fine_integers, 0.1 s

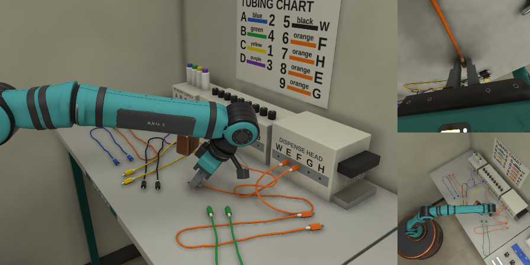R 732 -433 867, -20 51 -84, -93 -36 0, 13. Camera 196 -1045 1384, 61 68 -42, 73 -68 -3
73159,-43284,86728,-22612,15428,6741,1335

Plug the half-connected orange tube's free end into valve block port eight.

73118,-43280,88678,-22953,15664,6217,33
